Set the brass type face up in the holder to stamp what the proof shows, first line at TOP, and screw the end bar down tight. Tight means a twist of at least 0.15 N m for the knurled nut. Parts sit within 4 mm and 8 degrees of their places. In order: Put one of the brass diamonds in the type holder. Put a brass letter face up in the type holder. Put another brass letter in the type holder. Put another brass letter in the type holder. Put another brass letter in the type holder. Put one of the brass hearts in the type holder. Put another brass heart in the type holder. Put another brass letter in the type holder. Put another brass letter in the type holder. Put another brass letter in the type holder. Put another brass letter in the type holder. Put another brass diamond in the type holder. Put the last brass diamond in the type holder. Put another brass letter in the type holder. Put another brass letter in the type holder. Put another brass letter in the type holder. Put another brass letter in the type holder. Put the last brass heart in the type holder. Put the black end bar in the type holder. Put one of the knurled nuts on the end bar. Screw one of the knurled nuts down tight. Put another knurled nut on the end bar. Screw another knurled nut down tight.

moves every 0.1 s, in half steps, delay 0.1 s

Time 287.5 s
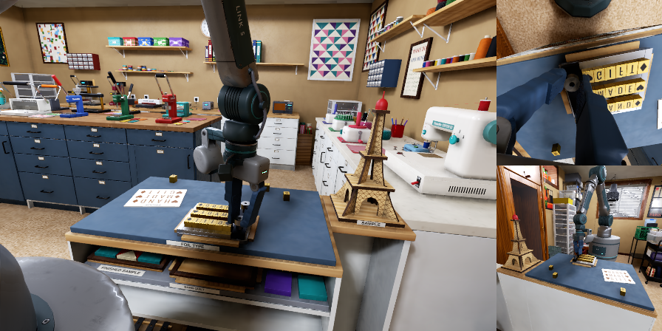C518 R494573380495600504426494567021e473425336

R510498504501614501500
R511498501502614501500
R511498499502614501500
R510498497502614500500
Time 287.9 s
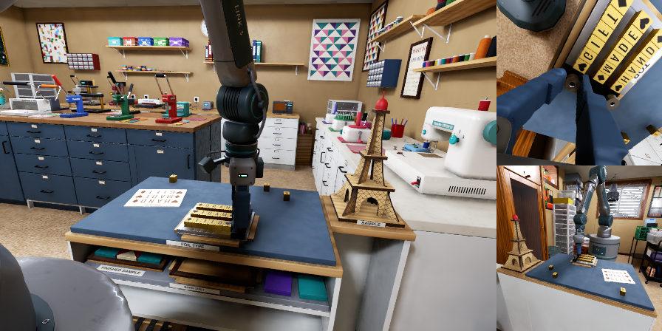C518 R496573381500600506501494600021e472425335

R509498495502612500500
R508498493502612499500
R506498490502614499500
R505498487501614499500
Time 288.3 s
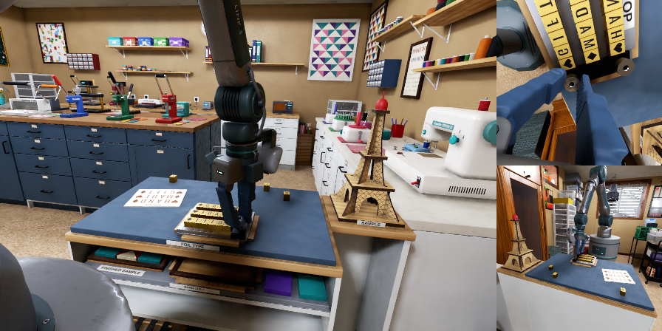C518 R498573380505600504575494566021e472425336

R502498487501614498500
R500498489500600500500
R499498494500558500500
hold
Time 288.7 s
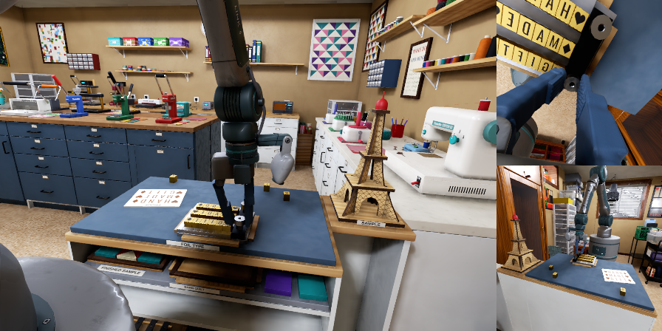C518 R499573378507600500600493497021e471425336

hold
R498498498500500500510
R498498498500500500507
hold
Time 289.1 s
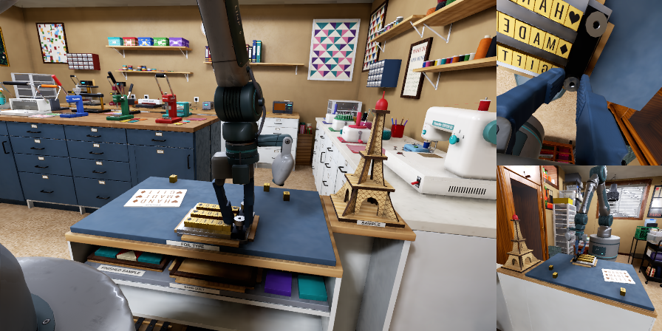C518 R499573378507600499600493494030e471425336

hold
hold
R500496502500468500500
R502496508500422498500
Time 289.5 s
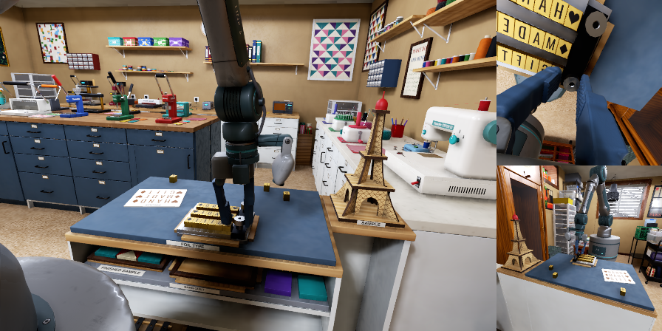C518 R499573378507600499600493496029e471425336

R500496514500394498500
R495498513500386500500
R491498511500386500500
R487498508500386500500
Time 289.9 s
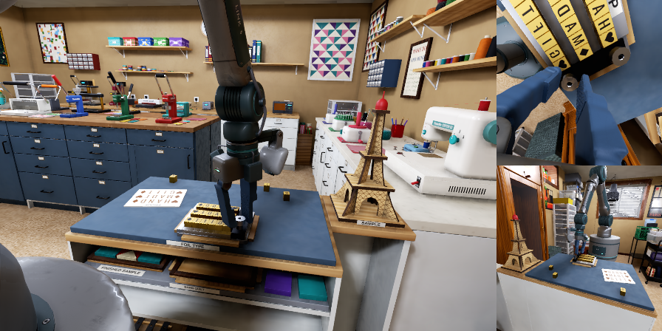C518 R499572380505600504574493567029e472425336

R486496505500386500500
R485496502500386500500
R485498499500386500500
R483498496500386500500
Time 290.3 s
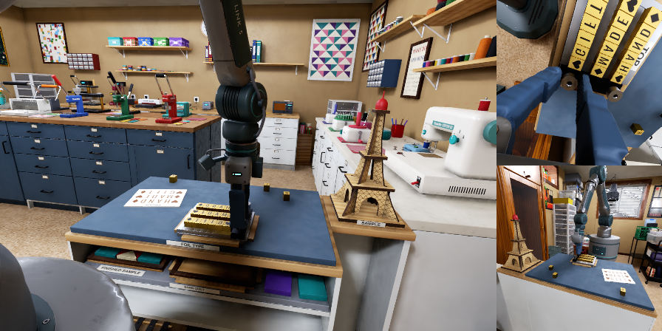C518 R496572382500600507499493600029e472425336

R485498492500386500500
R486498491500386500500
R488498488500386500500
R491498486500386500500
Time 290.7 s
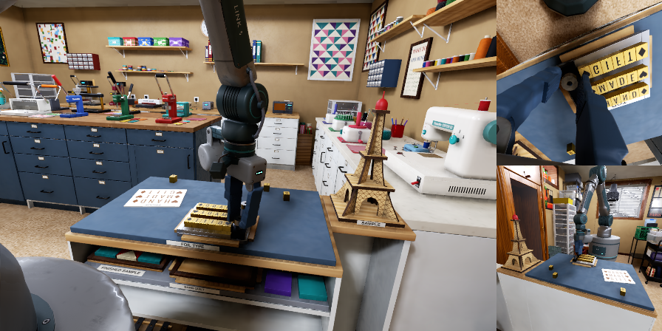C518 R493572380495600505425493566029e472425336

R494498485500386500500
R497498484500386500500
R499498484500386498500
R502498484498386498500
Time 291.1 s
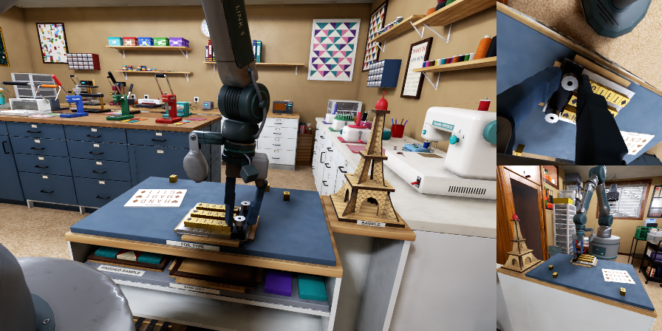C518 R492572377493600500401493487029e472425336

R506498485498386500500
R509498486500386500500
R511498489501386498500
R512496493500386497500
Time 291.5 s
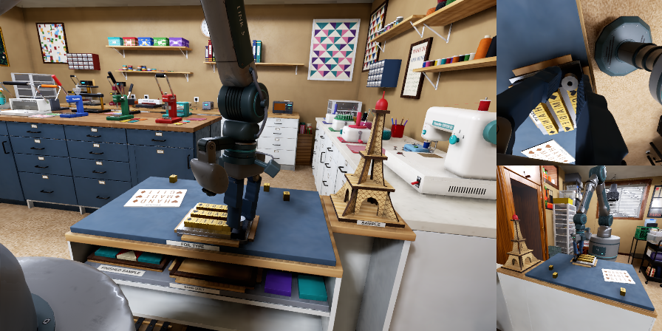C518 R494572375496600495444493417029e472426336

R513498495499386498500
R514498498499388498500
R512498503500388498500
R509498507498388498471
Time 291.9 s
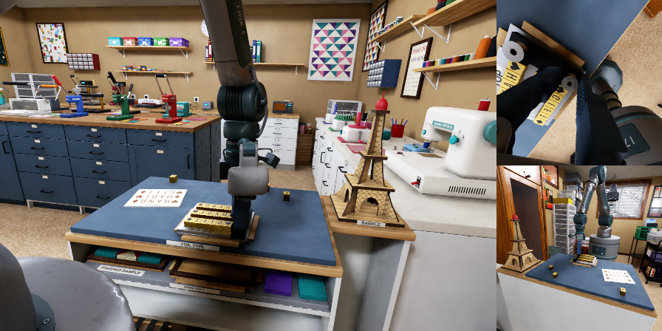C518 R497572374501600494525494403029e472425336

R504500508499420497500
R501500503500466500500
hold
R498498499500500500500
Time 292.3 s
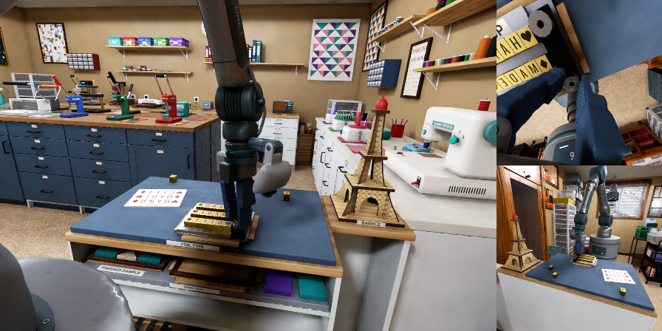C518 R498573375504600495566493425022e471426337

hold
hold
R497498497500534500500
R491498495502580501500
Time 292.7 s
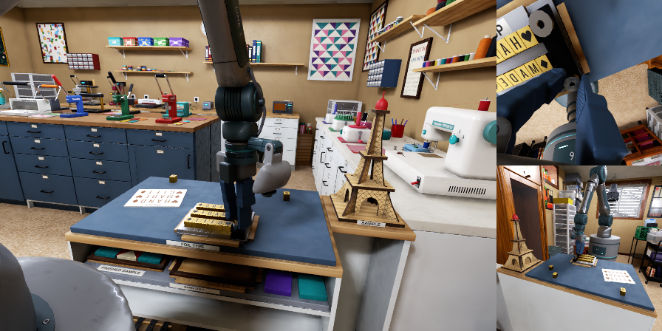C518 R498573375504600494564493424022e471426337

R488498496502608501500
R488498497500614500500
R488498499500614500500
R488498502500612500500
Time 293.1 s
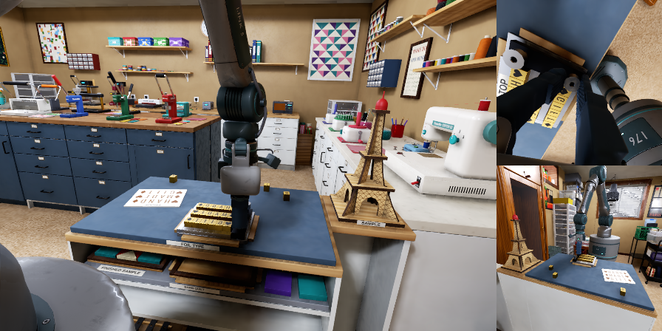C518 R496573375499600493492493401022e472426337

R489498504500612502500
R490498506501614502500
R491498508501614502500
R493498507501614501500
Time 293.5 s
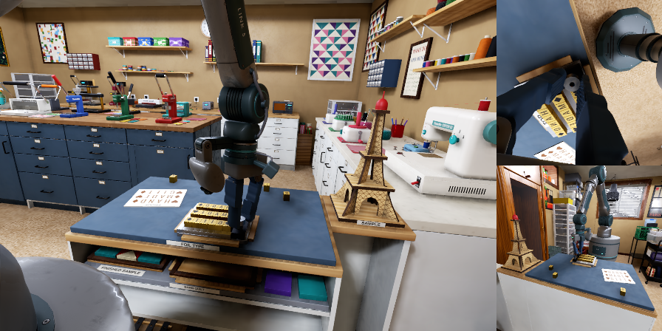C518 R494573376494600496420493440022e473426337

R495498509502614501500
R497498509502614501500
R499498510500614502500
R503498508500614502500
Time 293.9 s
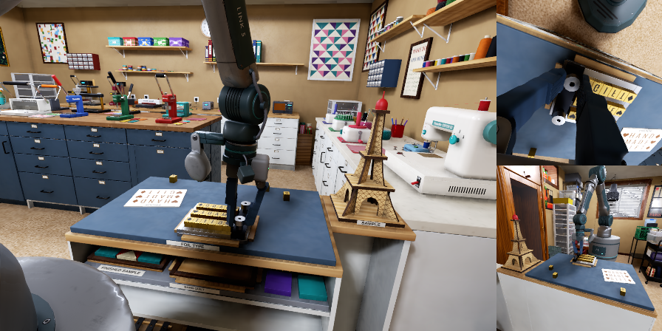C518 R493573378494600501402493520022e473426336

R504498507503612501500
R506498506503614501500
R507496505501614501500
R508496503502614501500
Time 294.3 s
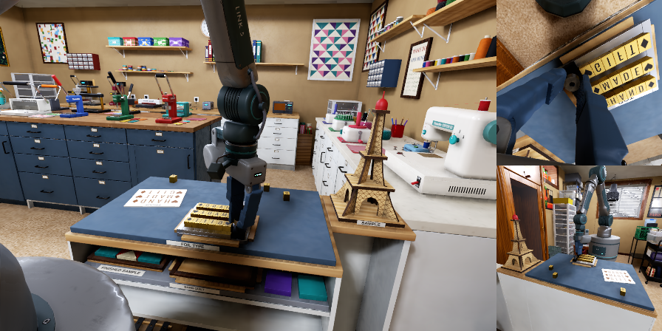C518 R495573380497600506450494587021e473425336

R509498500502614501500
R509498498502614500500
R508496496502614500500
R507498494502614500500
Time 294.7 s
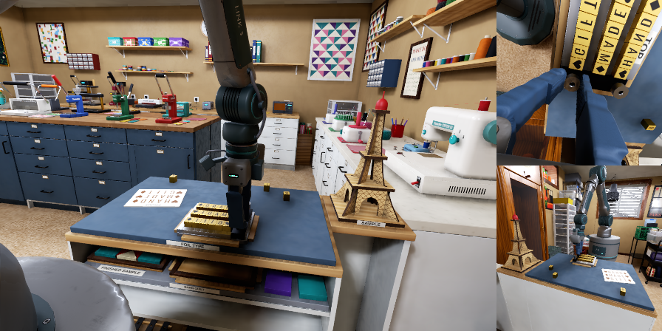C518 R497573381502600506532494595021e472425336

R506498493502614499500
R506498491502614499500
R502498489503614500500
R501498489502612501500
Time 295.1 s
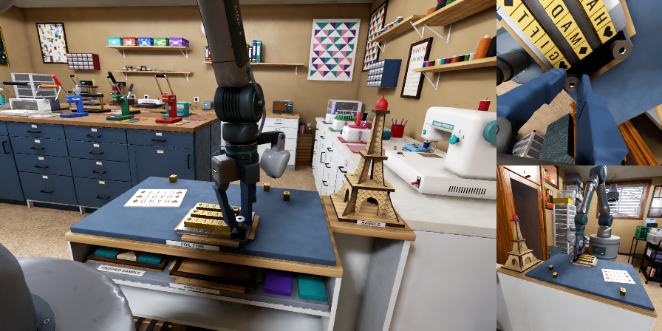C518 R499573379506600502592493539021e472425336

R498498491500580500500
R498498496500534500500
hold
hold
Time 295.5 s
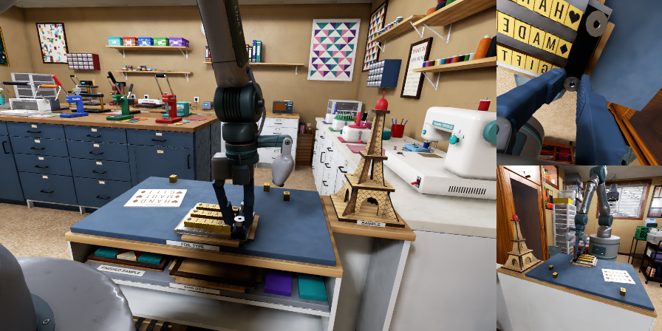C518 R499573377507600500600493494022e471425336

R498496500500500500510
R498496500500500500507
hold
hold
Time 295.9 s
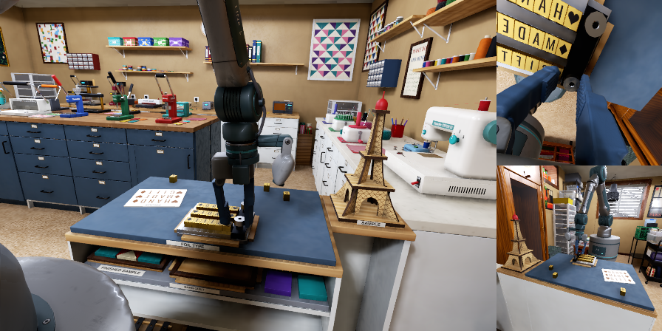C518 R499573378507600500600493494032e471425336

R498498500500486500500
R500496506500444498500
R502496512500404498500
R497496512500386500500
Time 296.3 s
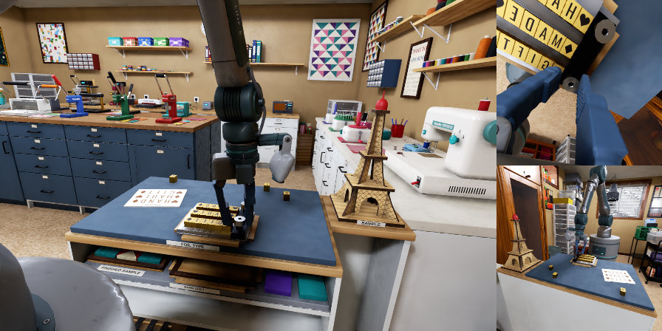C518 R499573379507600502598493521029e471425336

R492498510500384500500
R489498510501384498500
R486498506499384499500
R485496503499384498500
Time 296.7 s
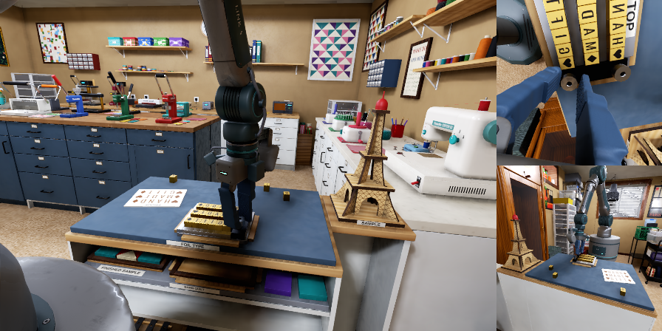C518 R498573381503600506548493587029e472425336

R483498501500384500500
R483498497500386500500
R484498495500386500500
R485498492500384500500
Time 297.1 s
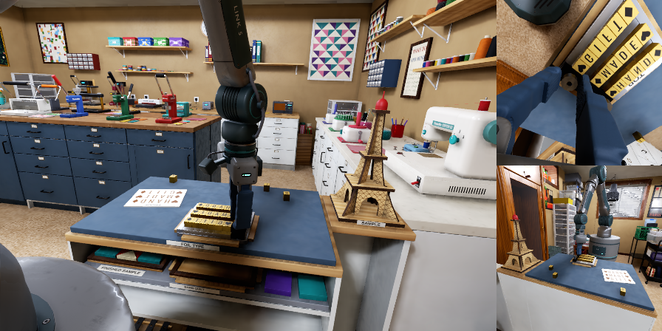C518 R495573381498600506466493594029e472425336

R488498488500384500500
R491498485500384500500
R492498484499384498500
R496498484499384498500
